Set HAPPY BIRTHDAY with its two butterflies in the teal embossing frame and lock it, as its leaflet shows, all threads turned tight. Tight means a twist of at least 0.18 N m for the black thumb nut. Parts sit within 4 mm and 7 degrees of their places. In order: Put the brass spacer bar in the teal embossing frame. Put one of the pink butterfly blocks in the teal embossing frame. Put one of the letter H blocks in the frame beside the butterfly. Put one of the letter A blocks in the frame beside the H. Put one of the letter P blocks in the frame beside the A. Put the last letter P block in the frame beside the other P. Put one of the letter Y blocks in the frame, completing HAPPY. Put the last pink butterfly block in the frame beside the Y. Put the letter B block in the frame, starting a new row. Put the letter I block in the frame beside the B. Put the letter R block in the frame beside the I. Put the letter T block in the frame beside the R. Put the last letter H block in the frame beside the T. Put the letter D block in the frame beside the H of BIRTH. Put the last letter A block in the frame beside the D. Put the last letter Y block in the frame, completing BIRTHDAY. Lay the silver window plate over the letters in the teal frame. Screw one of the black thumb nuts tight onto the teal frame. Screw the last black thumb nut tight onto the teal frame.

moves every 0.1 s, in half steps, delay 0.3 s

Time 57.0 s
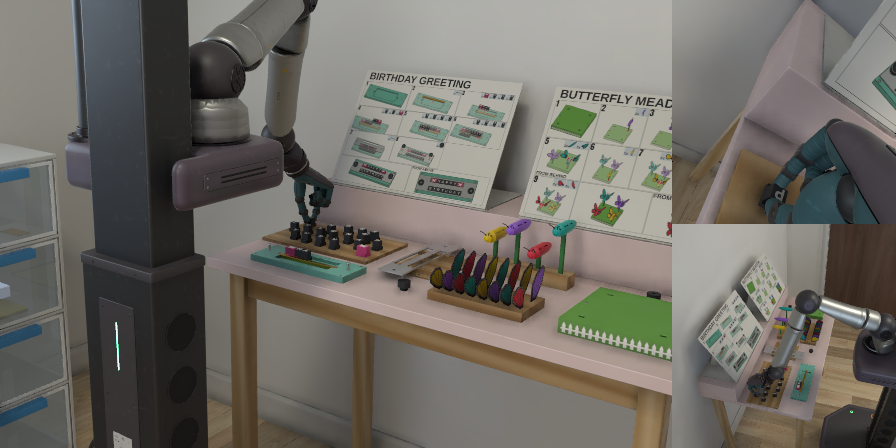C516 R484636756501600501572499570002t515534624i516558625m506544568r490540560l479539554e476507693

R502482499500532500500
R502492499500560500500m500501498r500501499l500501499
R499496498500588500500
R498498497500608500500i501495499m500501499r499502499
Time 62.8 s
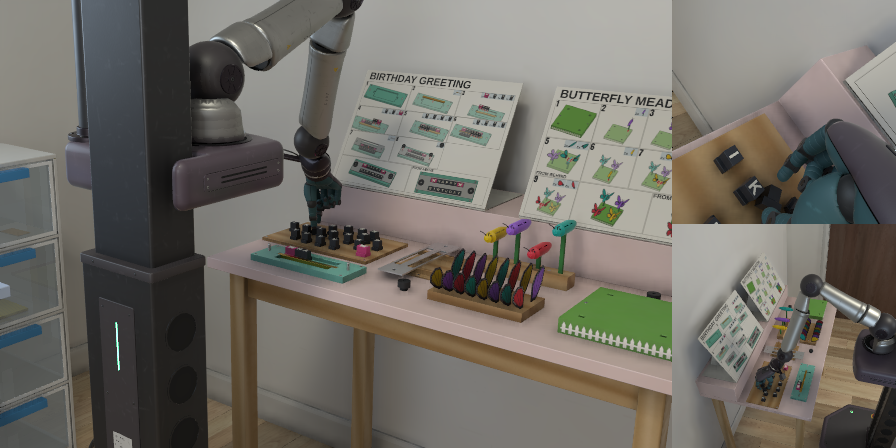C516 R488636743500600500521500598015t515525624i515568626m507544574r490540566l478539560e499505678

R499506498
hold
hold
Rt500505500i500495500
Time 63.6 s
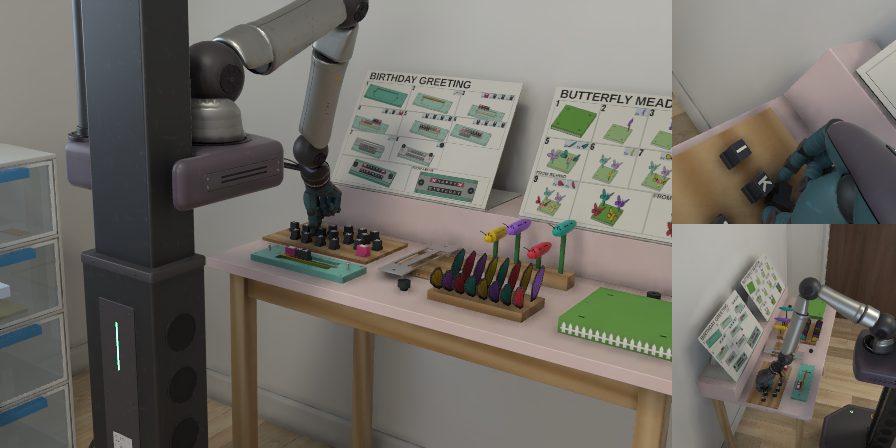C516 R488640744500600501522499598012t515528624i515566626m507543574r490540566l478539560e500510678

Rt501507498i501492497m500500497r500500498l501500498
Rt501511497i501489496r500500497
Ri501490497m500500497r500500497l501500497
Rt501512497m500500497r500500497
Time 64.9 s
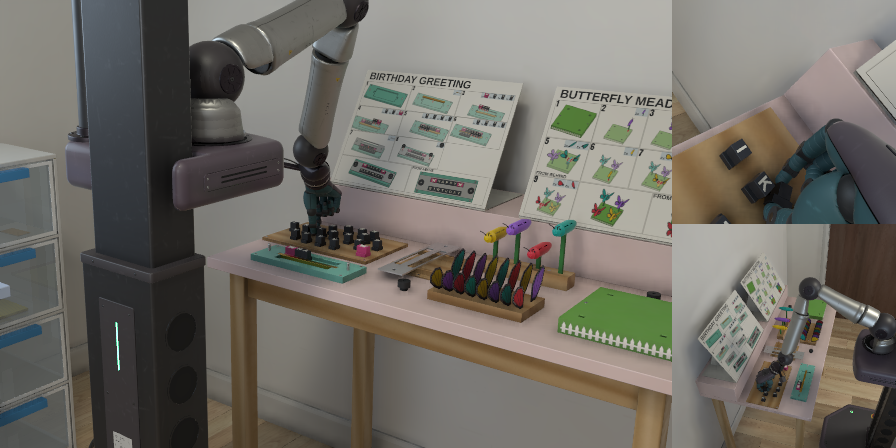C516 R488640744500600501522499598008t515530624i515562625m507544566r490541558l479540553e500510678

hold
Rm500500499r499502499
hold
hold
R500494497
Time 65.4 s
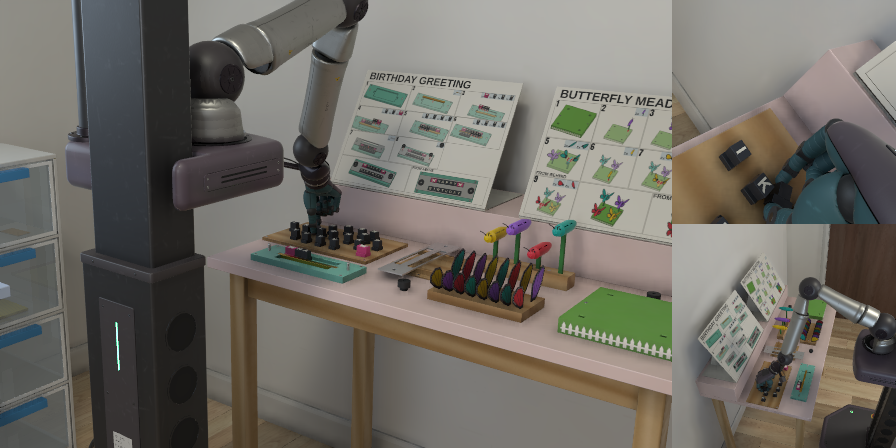C516 R488639744500600501522499598008t515530624i515562625m507545563r490542556l478542551e500509679

R500486497
R500476497
R499470498500498500500
R498470501500492500500
R501472504500484500500
R500482507500472500500
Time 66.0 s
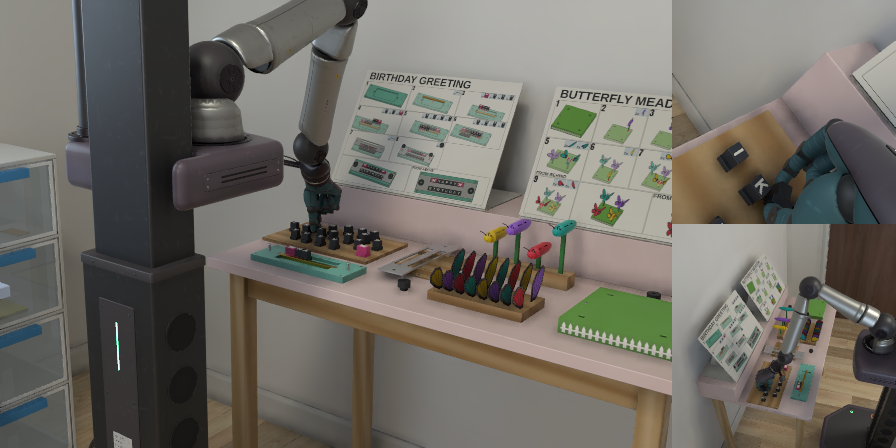C516 R488638744500600501522499598008t515530624i515562625m507545563r490543556l478542551e500508678

R501490512500462500500
R501496512500456500500
R501500512500454500500
R501500512500454500500
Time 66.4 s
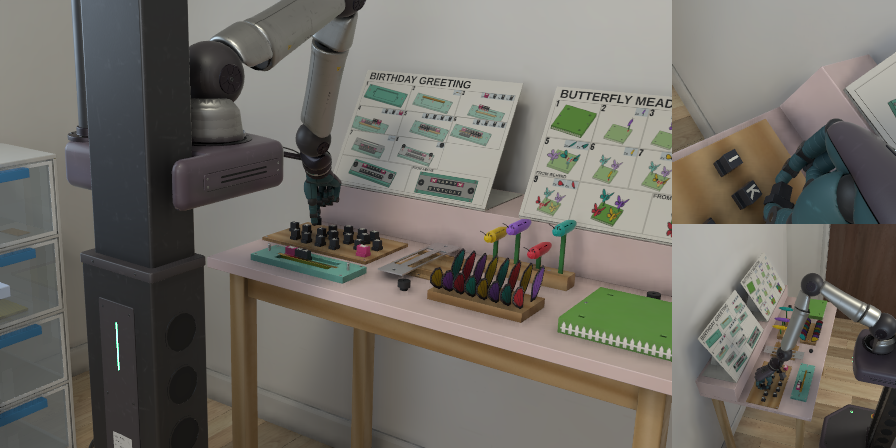C516 R488633745500600501514499599008t515530624i515562625m507545563r490543556l478542551e500504676

R500500513502454499500
R500500513503454500500
R501500514501454502500
R502500513500456500500
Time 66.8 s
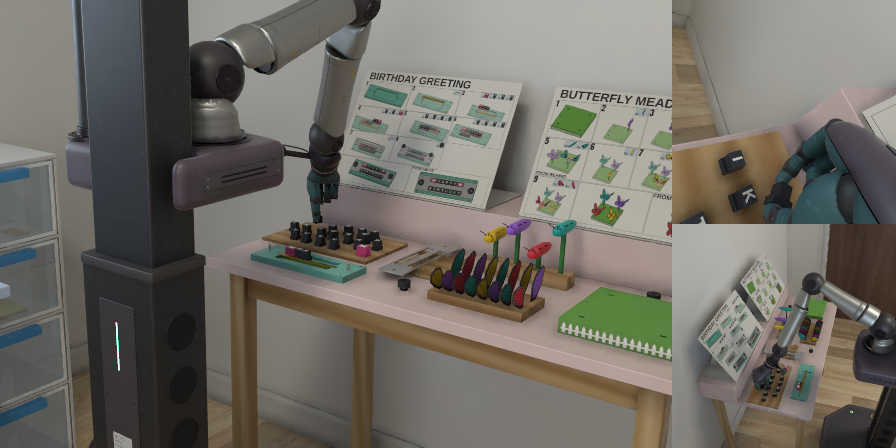C516 R488633747500600500489500599008t515530624i515562625m507545563r490543556l478542551e507509672

R502500513500456500500
R500500513500454500500
R500500513500454500500
R500500513500454500500
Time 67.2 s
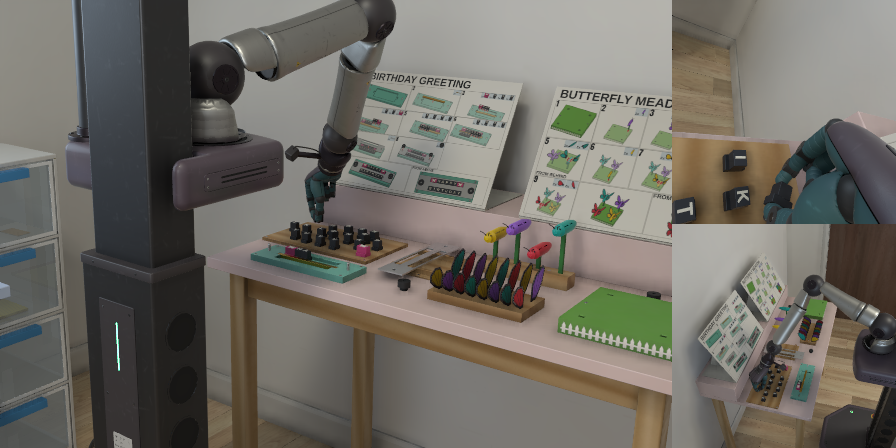C516 R488634749500600501466499594008t515530624i515562625m507545563r490543556l478542551e513516667

R501500512500456500500
R501504512501462502500
R500512507501470502500
R498522504500482500500
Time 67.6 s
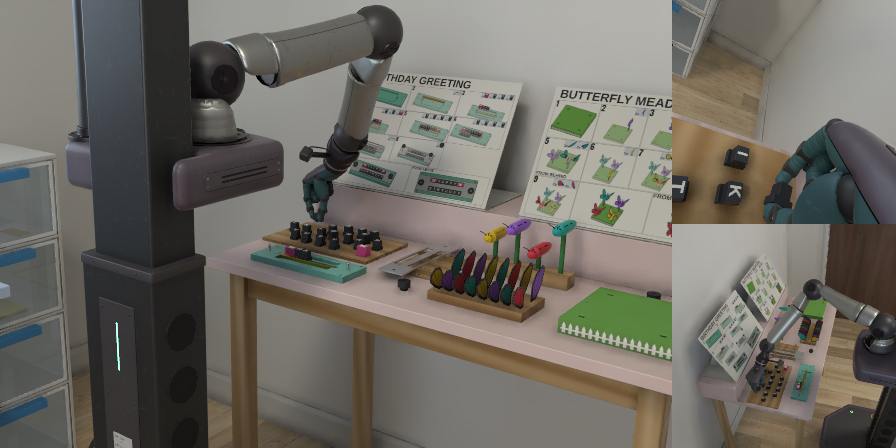C516 R488634752500600501440500580008t515530624i515562625m507545563r490543556l478542551e516524666

R500526500
R500524500
R499518498
R499510498
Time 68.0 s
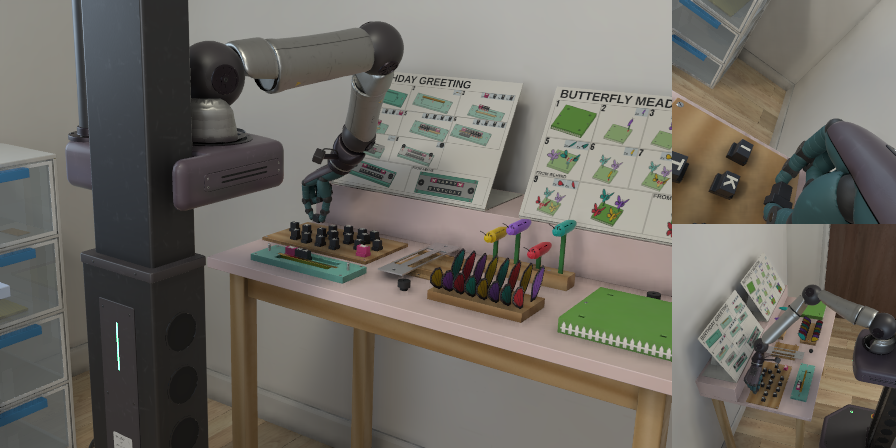C516 R488635754500600501426499568008t515530624i515562625m507545563r490543556l478542551e517531667

hold
hold
hold
Rt501506499i501495499
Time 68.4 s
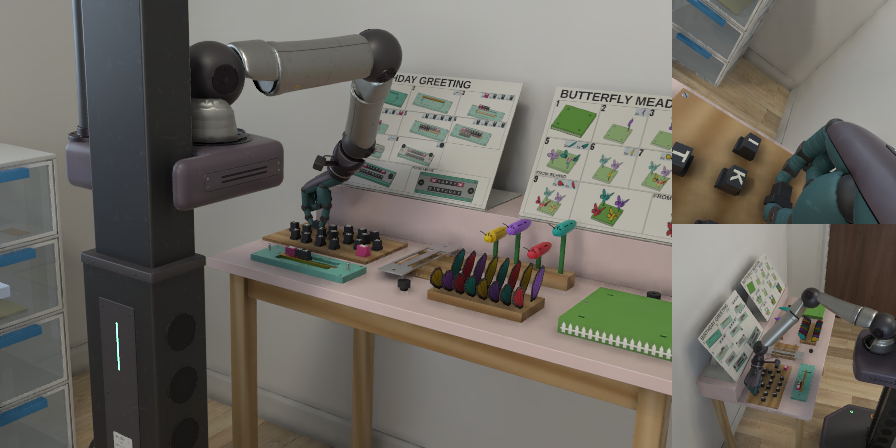C516 R488639754500600501425500566008t515530624i515562625m507545563r490543556l478542551e516534668

Rt499500500i500499500
Rt500498500i500502500
Rt500496500i500504500
hold
Ri500503500m500500501r500499501l500500501
Ri500502500m500499505r500498504l501498503
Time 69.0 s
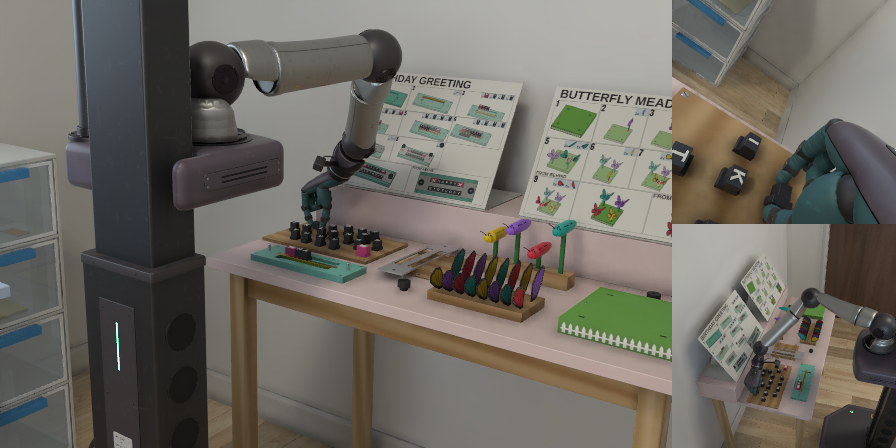C516 R488640754500600501425500566011t515528624i515564625m507545563r490543556l478542551e516534668

Rt500499500i500502500m500498507l501498505
Rm499499507r500499506l500499503
Rm499500503l500500502
Rm500500502r500500504l500500502
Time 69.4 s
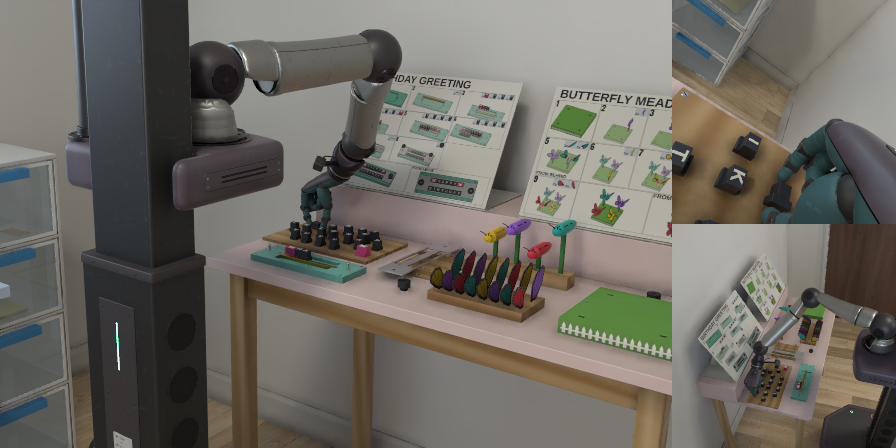C516 R488639754500600501425500566015t515526624i515568625m507544566r490542558l478540553e516534668

Rm500500502
Rr500500502l501500502
Rm500500502
Rm500500502r500499501l500500502
R500492497m500501502r500499501l500500501
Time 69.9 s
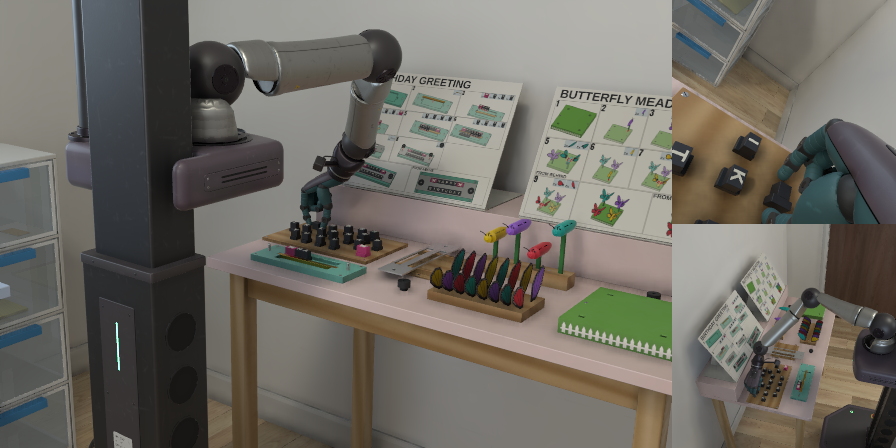C516 R488639754500600501425500566016t515525624i515569626m506543572r490541564l478540557e516534668

R500482497
R500468497
R499458498i499499500l501499501
R496458501496500495500t500505499i500495499m500500499l501500500
R494462502492500489500t500503500i500497500m499500500
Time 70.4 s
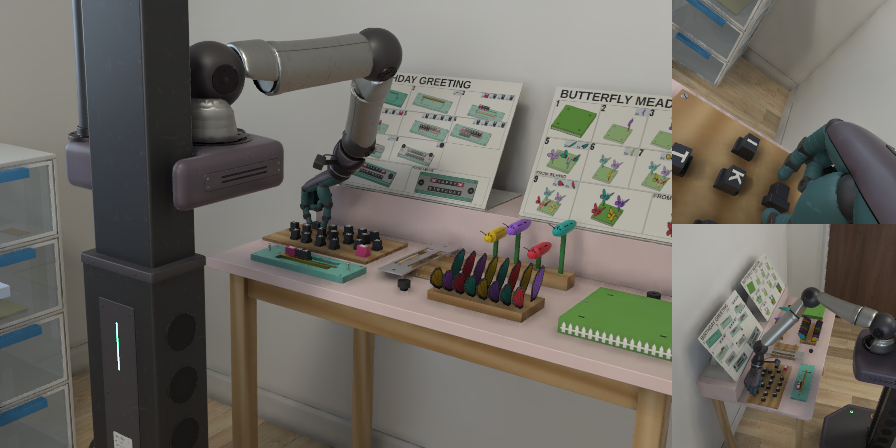C516 R488639754500600501425500566016t515525624i515569626m506543574r490540566l478540559e516533668

R491476504484504479500t501504499i501496499m500500499
R489488508478506471500t500498500i500501500m500500501
R486494511477508465500t500502499i500496499m501500500
R487496512474508462500t500507499i500493499m500500497r500500497l500500498
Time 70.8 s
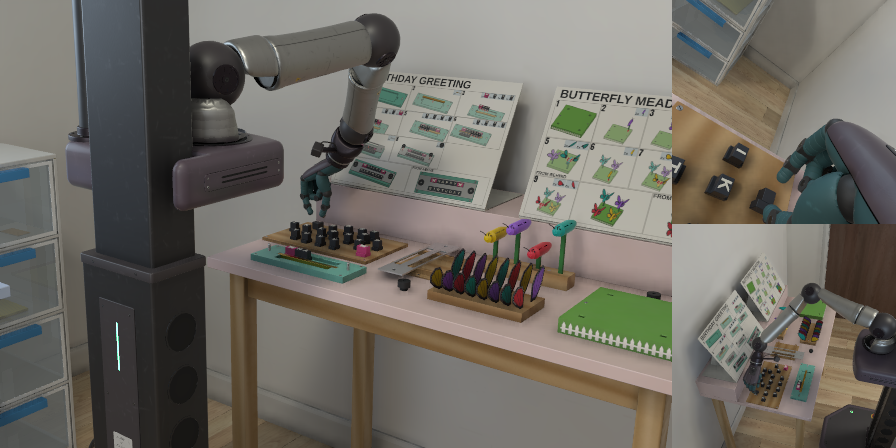C516 R488632754504600498425504566012t515528624i515566625m506543574r490540566l479539559e515527669

R487496512476508461500t501510498i501490497
R488498511476508461500t500496501i500503501m500500501r500500501l500499501
R488498511476508461500t500494502i499507502m500500502r500500502l500500502
R488500511475506459500m500500502l500500502
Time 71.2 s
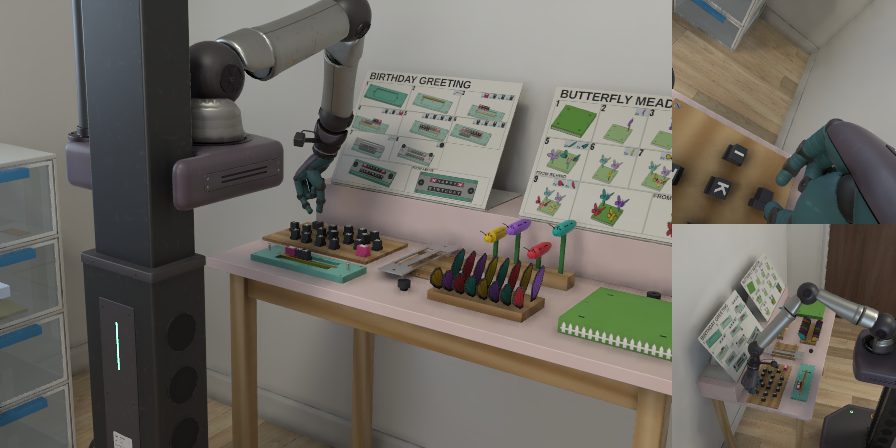C516 R486631756522596484431527567004t515532623i516560624m507543572r490540564l479540558e502516680

R488500511475506459500m500500501
R488500511477506460500
R489500508481506464500
R492498506487506470500
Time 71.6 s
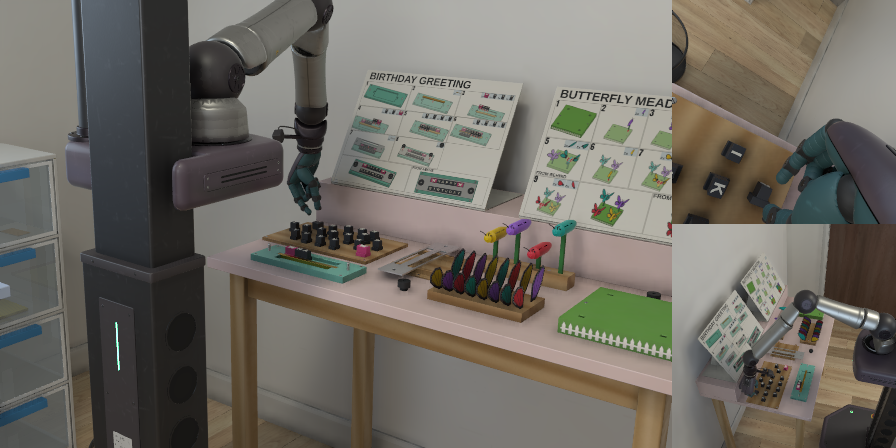C516 R485631757542585469443551564011t515528624i515565625m507543573r490540566l478539559e483512691

R494498502501516474500
R497498500518530474500
R499500498538550467500
R499500496553566458500
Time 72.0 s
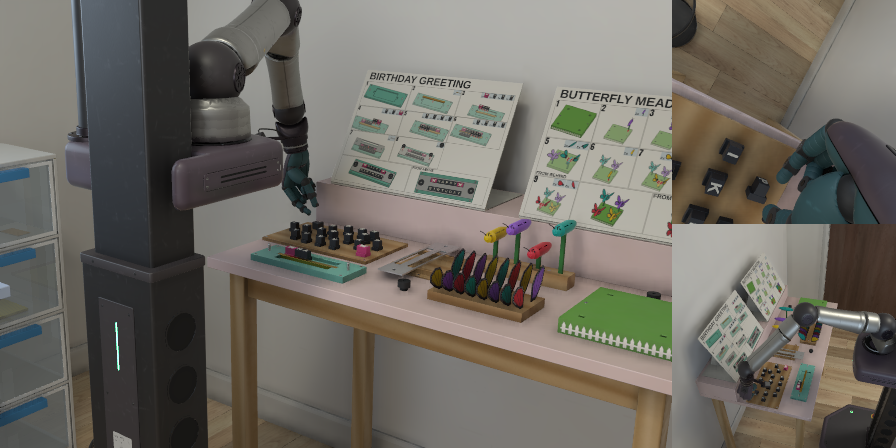C516 R484630759556572459457568560011t515528625i515565626m507543574r490540566l478539560e468516698

R500500497563576453500
R500498497569578451500
R500496500570580450500
R500494500567578450500
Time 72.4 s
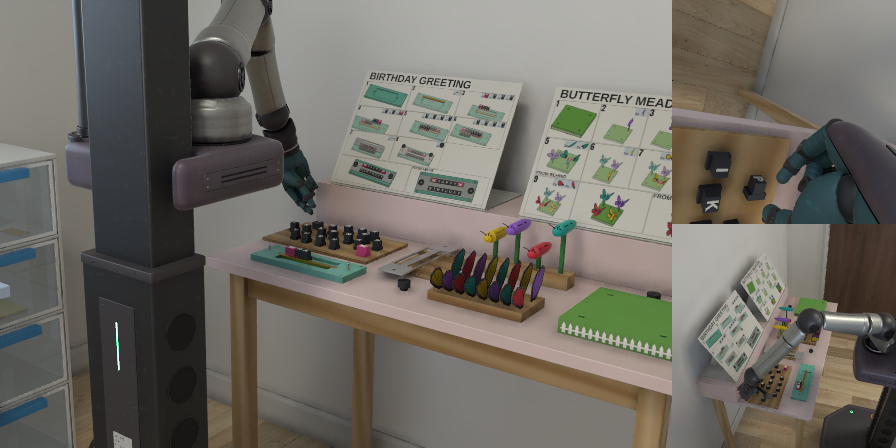C516 R484631758557569456491558581011t515528625i515565626m507543574r490540566l478539560e453513700

R498494501559568456500
R498496501548552464500
R500498500530532477500
hold
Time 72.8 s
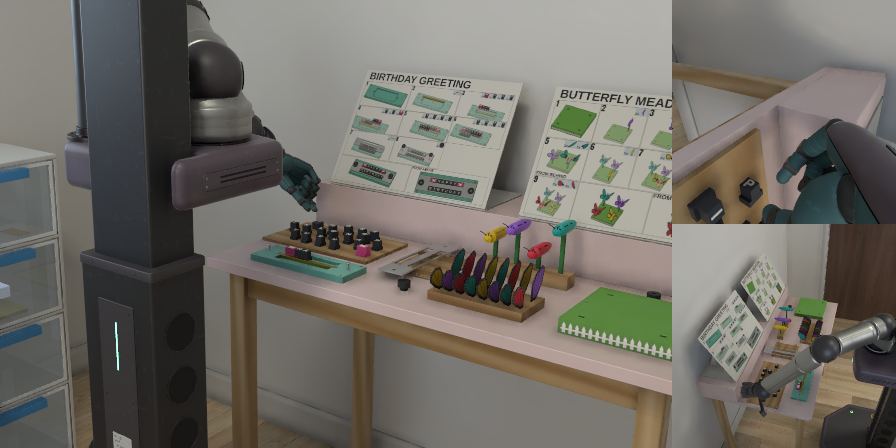C516 R484631758557570457543520588011t515528625i515565626m507543574r490540566l478539560e422521700

hold
hold
hold
hold
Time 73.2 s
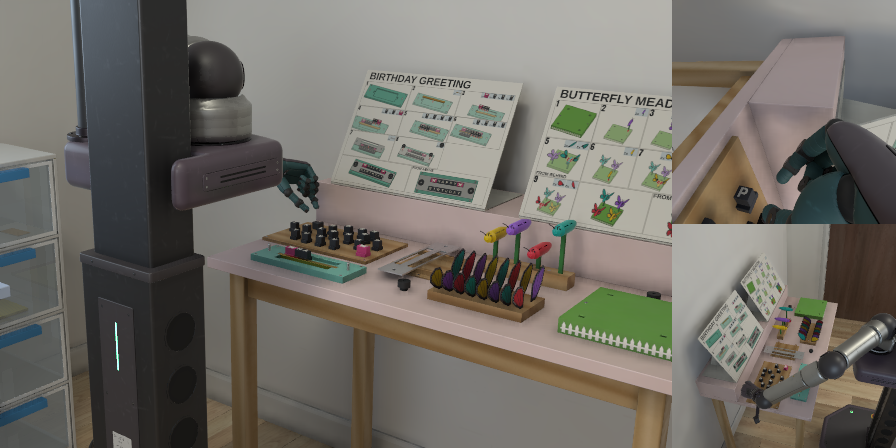C516 R484630759558570458560499580011t515528625i515565626m507543574r490540566l478539560e411532698

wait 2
R502504493
R507512490499500498500
R514524485
R518532484497500500500
R515532486
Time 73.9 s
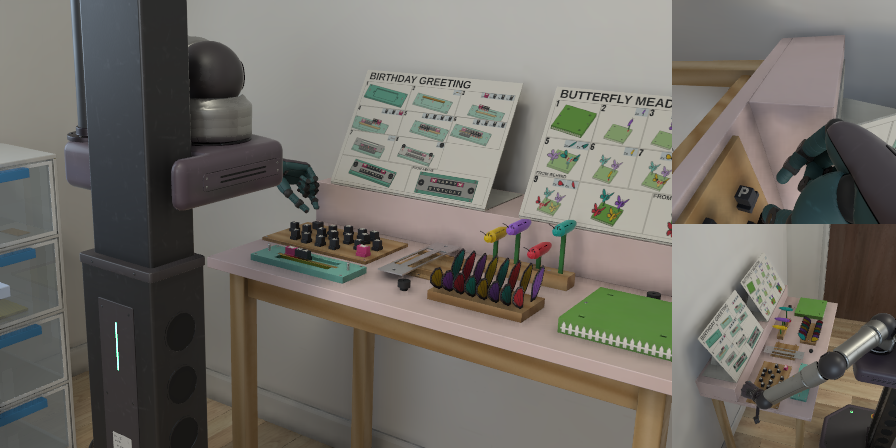C516 R484631759558570458560499580011t515528625i515565626m507543574r490540566l478539560e411533697

R512528489
R506522491
R507520492
R505516494
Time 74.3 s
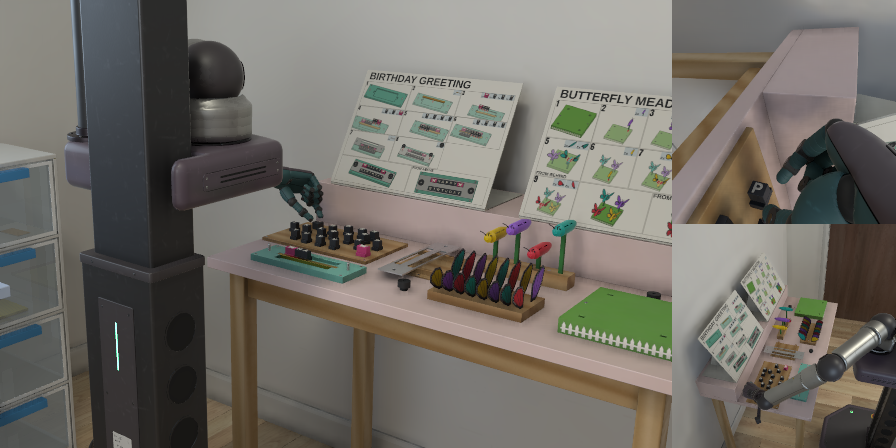C516 R486636757558569457560500580011t515528625i515565626m507543574r490540566l478539560e412536698

R504512495
R502506496
hold
hold
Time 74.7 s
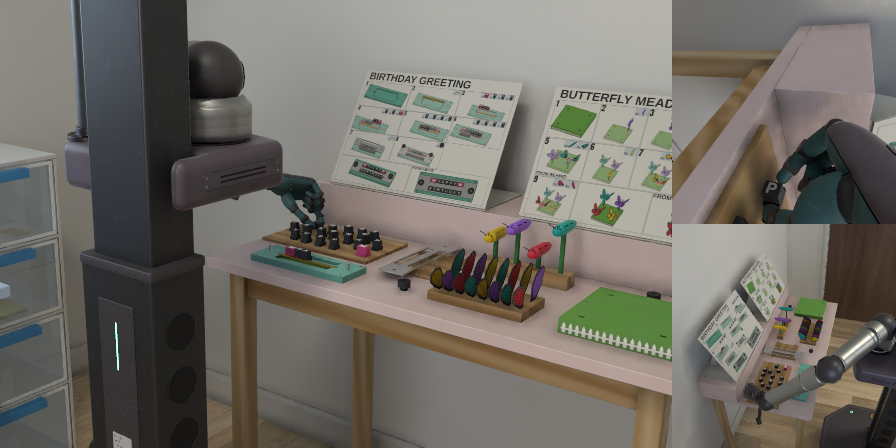C516 R487640756558569457560500580011t515528625i515565626m507543574r490540566l478539560e413539698

Rt500506500i501495500
hold
Rt500506500i500494500
Rt500505500i500494500
Rt500503500i500498500
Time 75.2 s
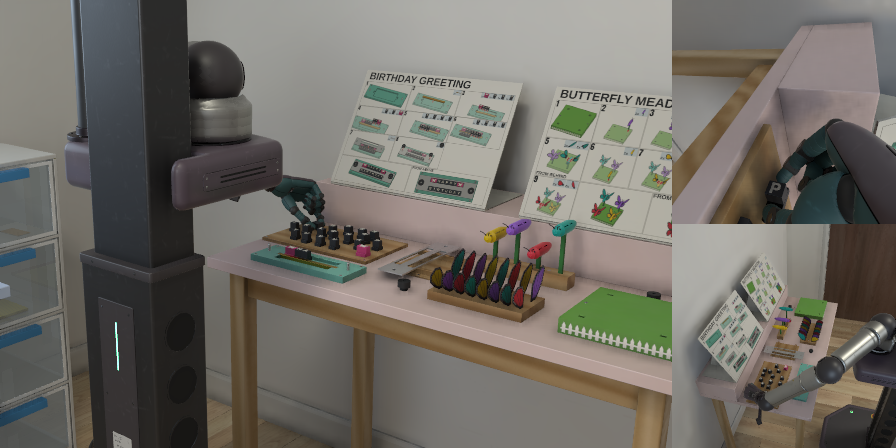C516 R488640756558569457560500580011t515528625i515565626m507543574r490540566l478539560e413540698

Rt501505498i501495498
Rt501509497i502491497m500500497r500501498l501500498
Rt501512496i502488496r500500497
Rm500500497r500500497l501500497
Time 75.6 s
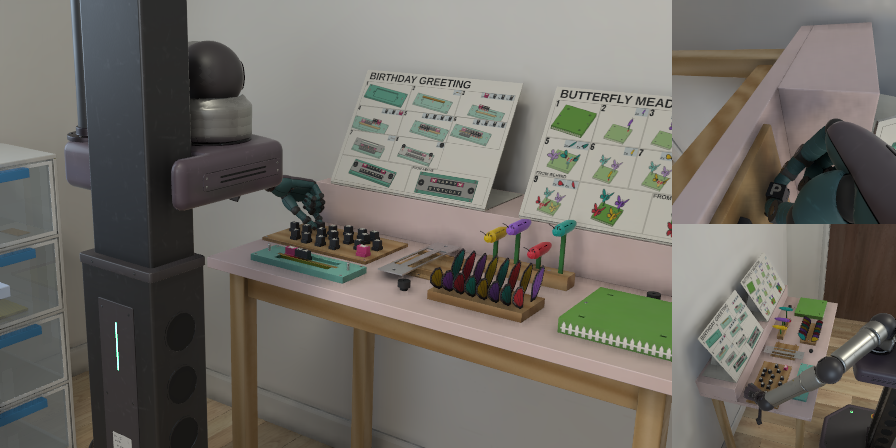C516 R488640756558569457560500580003t515534625i515560626m507543574r490540566l478539560e413540698

Rt501512496i502488496m500500497r500500497
Rm500500497r500500497l501500498
Rm500500497r500500497l500500498
hold
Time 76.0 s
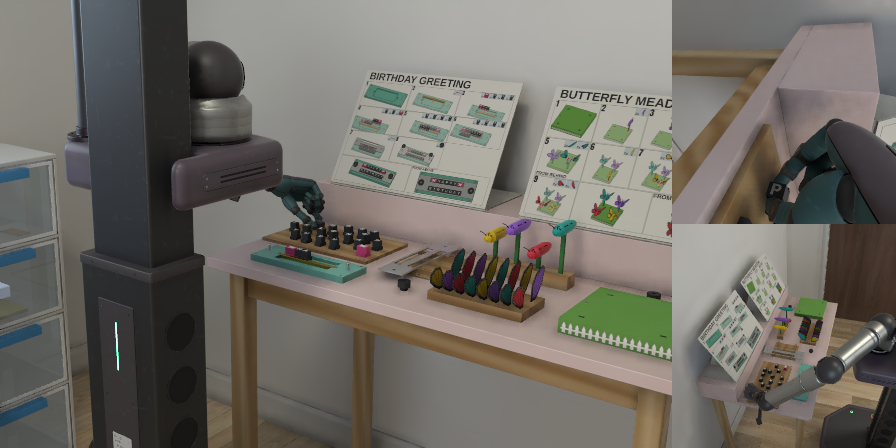C516 R488640756558569457560500580001t515535624i516559626m507544571r490540563l479539557e413540698

Rm500500497r500501497l500500498
hold
R500494497m500500497r500501498l500501498
R500484497
R500468497
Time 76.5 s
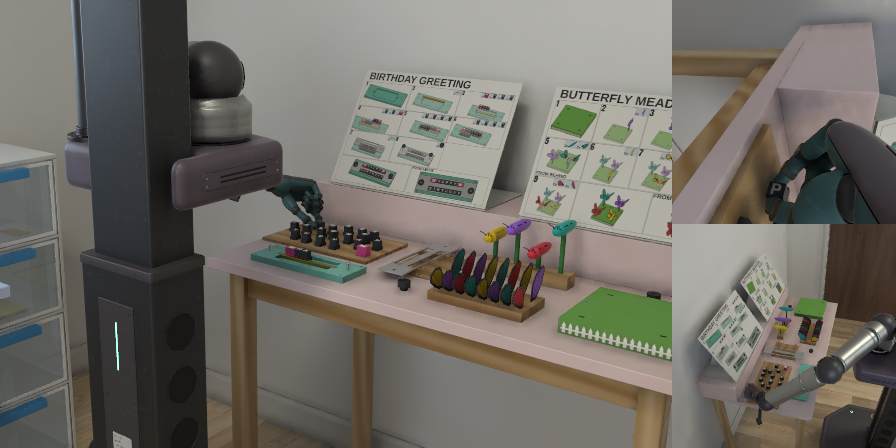C516 R488640756558569457560500580001t515535624i516559626m507544566r490540559l479539554e413540698

R500450497m500501498r500501499l500501499
R502442496502500503500
R508442491505500506500
R521454484511500514500r499501499l500501499
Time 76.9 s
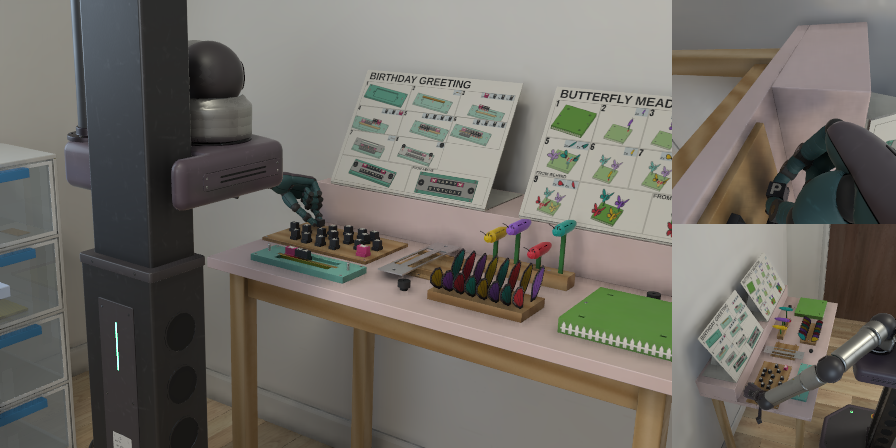C516 R488637755558569457560500580001t515535624i517559626m507544564r490541557l478540552e412538698

R534470475517500522500
R543484468522500529500
R545492464525500534500
R547492463525500534500
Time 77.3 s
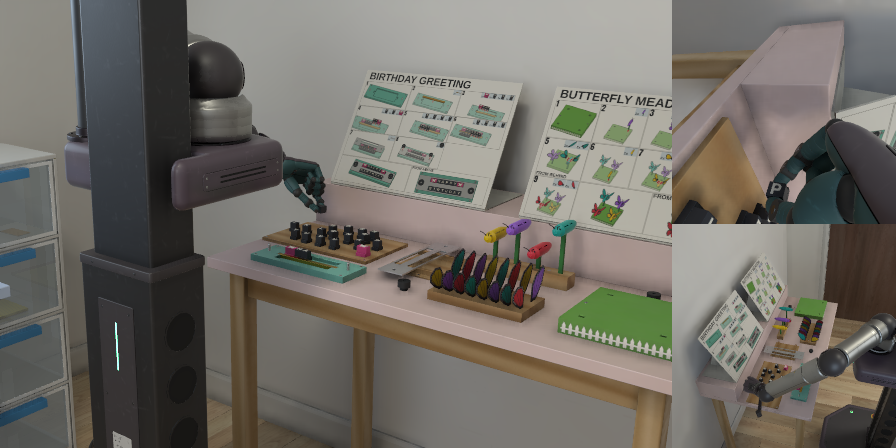C516 R489629754555573460559500580001t515535624i517559626m507545562r490542556l478542551e411529697

R547492463526500535500
R547494463526500535500
R549496461526500535500
R549496461526500535500
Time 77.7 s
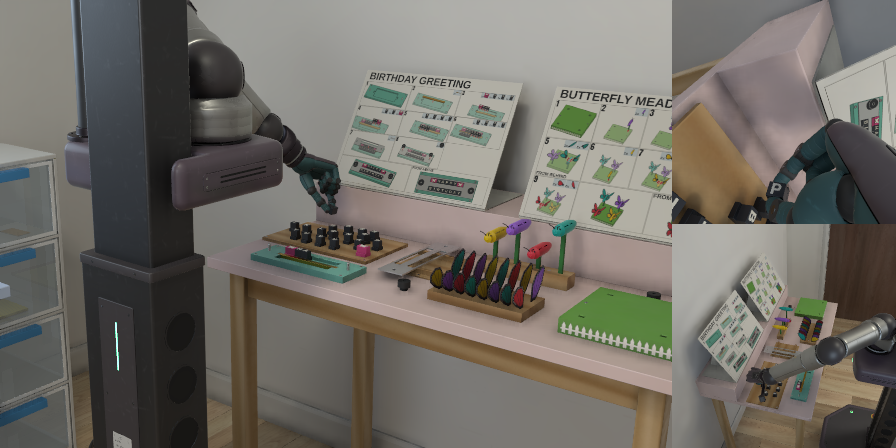C516 R496628749540587471559500580001t515535624i517559626m507545562r490543556l478542551e416519697

R549494461525500534500
R549494461525500534500
R547496463526502535500t502511497r500501500
R547496463526502535500
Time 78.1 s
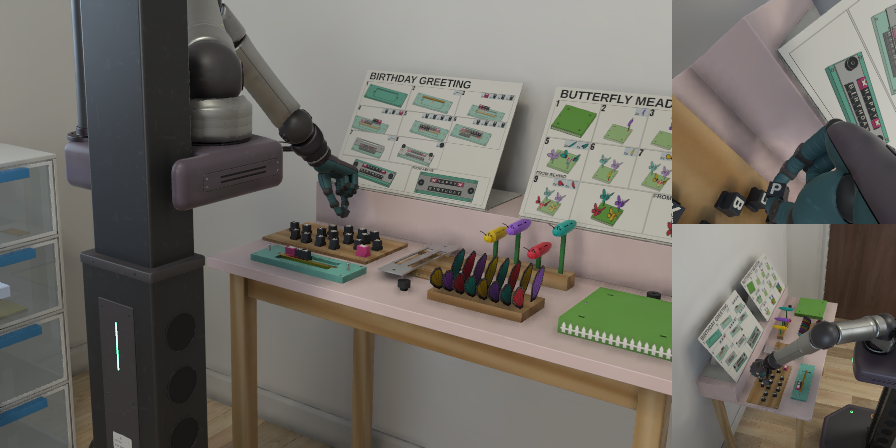C516 R503628744521596484559500580001t515535624i517559626m507545562r490543556l478542551e429511698

R547496463526500535500
R549496461526500535500
R549496461526500535500
R549498461526500535500
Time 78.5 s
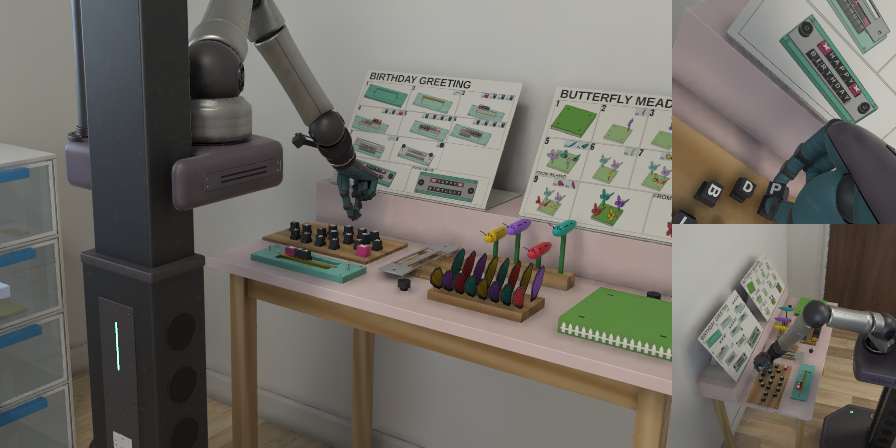C516 R510628739502600499560500580002t516535624i517559626m507545562r490543556l478542551e450503697

R547498463526500535500e634506442
R547500463526500535500
R547500463526500535500
R549500461526500535500
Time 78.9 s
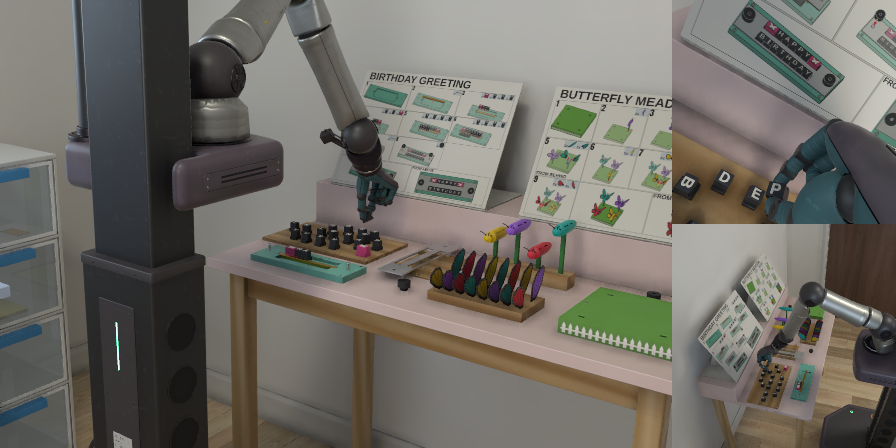C516 R518628733482597513560500580002t516535624i517559626m507545562r490543556l478542551e475499689

R549500461526500535500
R543502463524500532500
R531502472519500526500
R521500482512500516500
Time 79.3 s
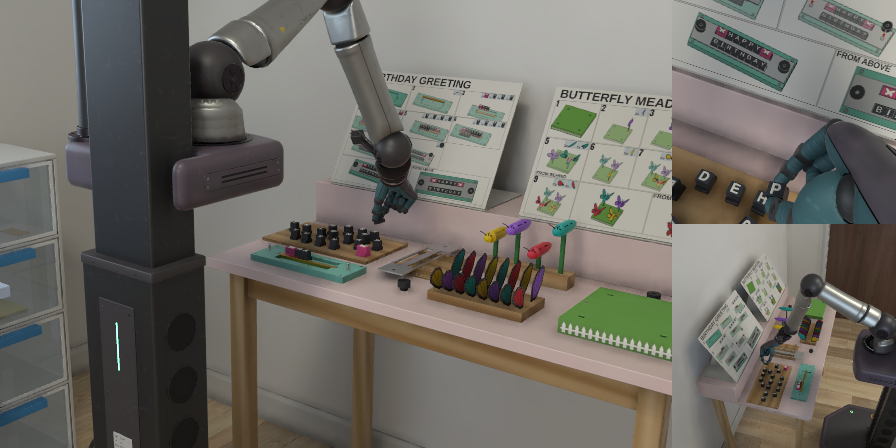C516 R525627728463589527560500580002t516535624i517559626m507545562r490543556l478542551e494502679

R510500490506500508500
hold
hold
hold
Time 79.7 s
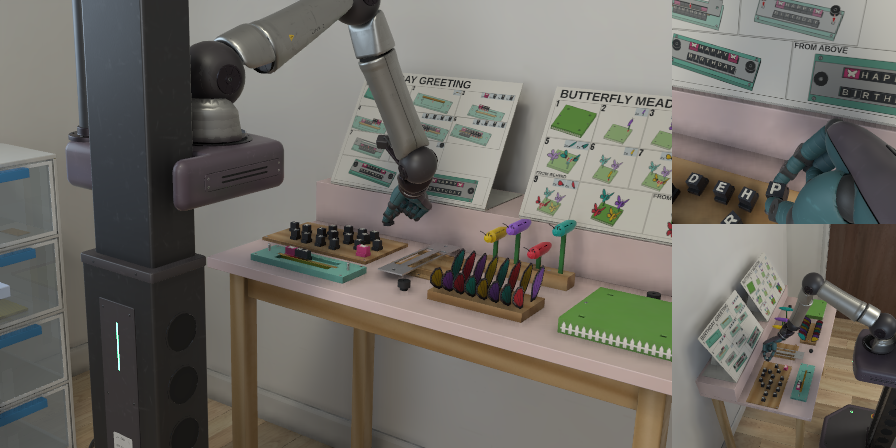C516 R530627724452580536560500580002t516535624i517559626m507545562r490543556l478542551e505508673

R499504498
R499510498
R499522498
R502530499
R500536497
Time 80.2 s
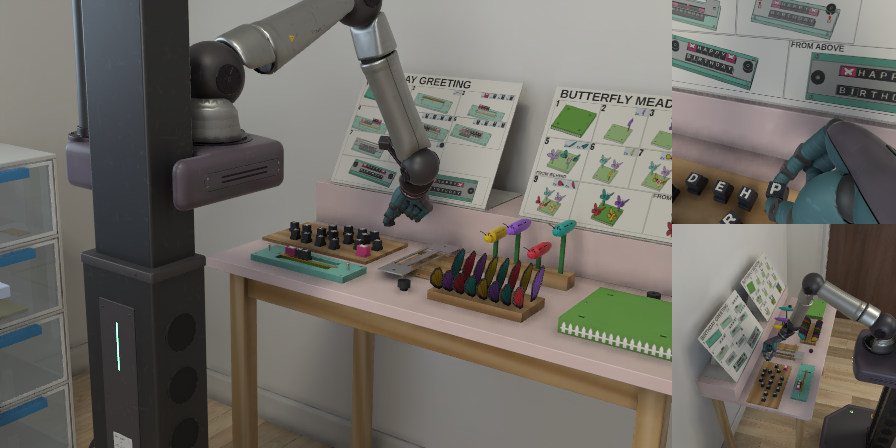C516 R530628724451579536560500580002t516535624i517559626m507545562r490543556l478542551e506509672

R499536498
R499532498
R499528498
R499520498
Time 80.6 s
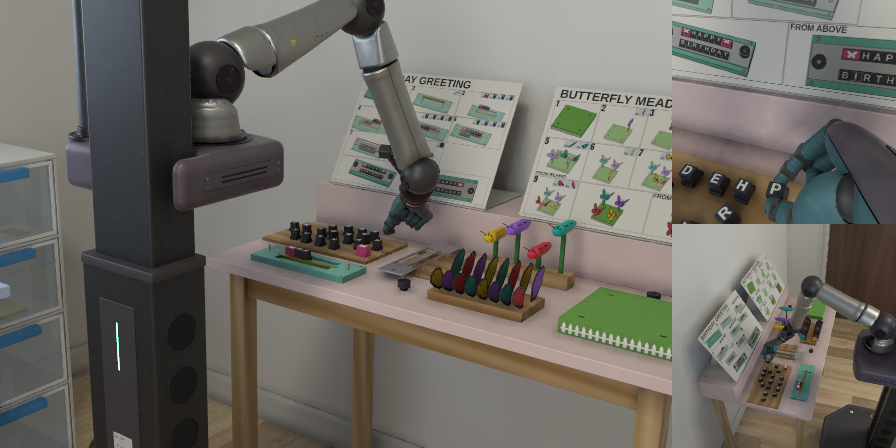C516 R530633724451579536560500580002t516535624i517559626m507545562r490543556l478542551e508513673

R499514498t502509497i501491497
Rt501503499i500497499
Rt500499500i500501500
Rt500497500i500503500
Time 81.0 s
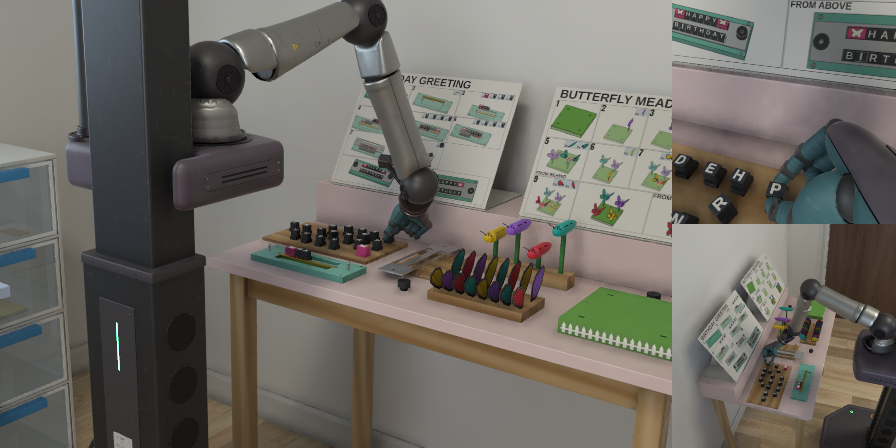C516 R530638724451579536560500580002t516535624i517559626m507545562r490543556l478542551e509517673

Rt500495500i500505500
Rt499493500i499506500m500499505r500498503l501498503
Rt499496500i499503500m500499506r500499503l500499503
Rm500500506r500498506l500499504
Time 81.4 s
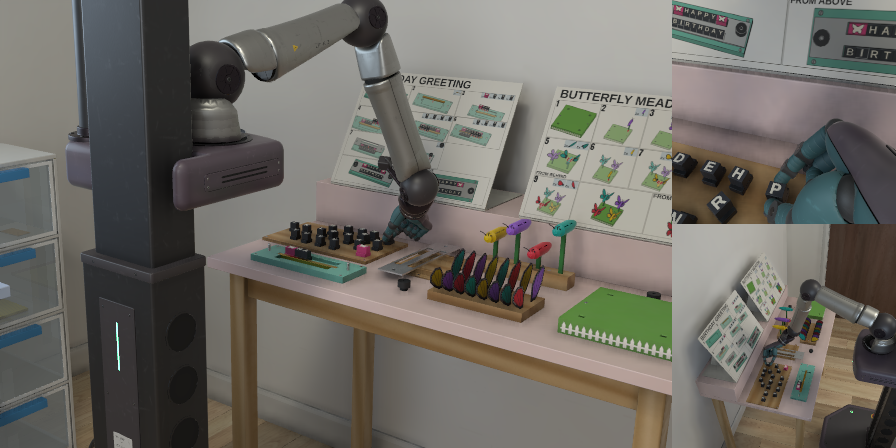C516 R530638724451579536560500580005t516533624i516562626m507545562r490543556l478542551e509518673

Rm499500504r500499504
Rm499501504l501498504
Rm500500502r500500502
Rm500500502r500500502l501499503
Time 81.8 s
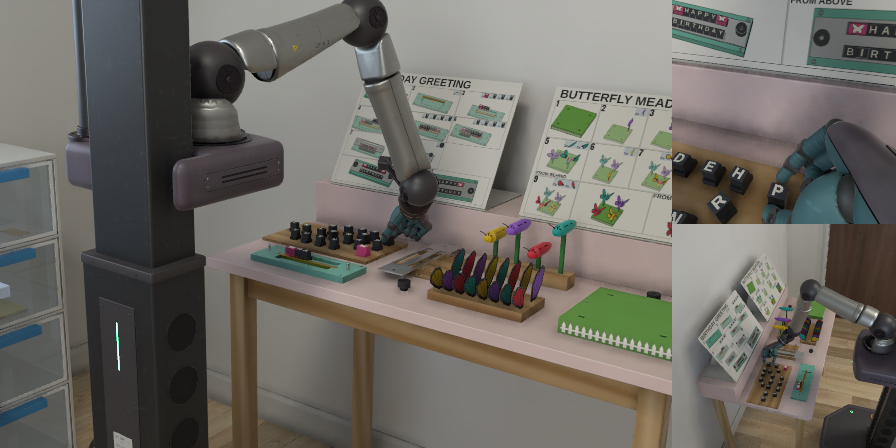C516 R530638724451579536560500580012t515528624i515566626m507544569r490541561l478541555e509518673

Rm500500502r500500502
Rm500500502r500500502
Rm500500502l500500501
R500494497
R500486497
R502472496
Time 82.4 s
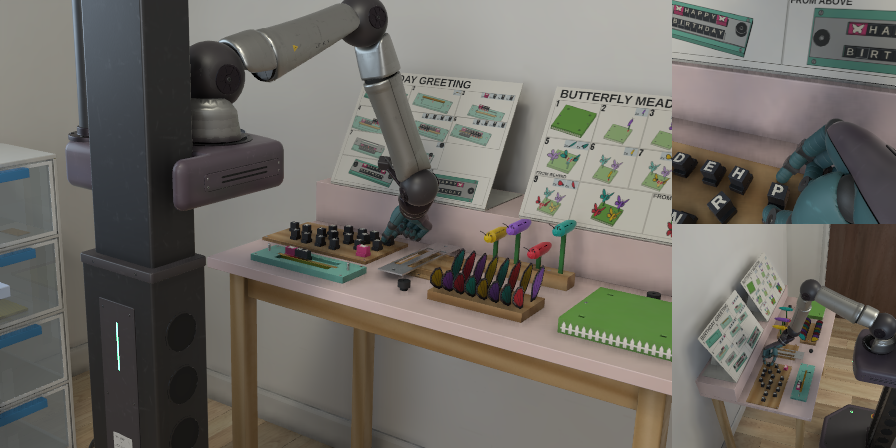C516 R530638724451579536560500580012t515528624i515566626m506544573r490541565l479539559e509518673

R505458496
R505448496499500498500t500502500i499498500
R502448496495500494500
R499458498488498484500t500501500
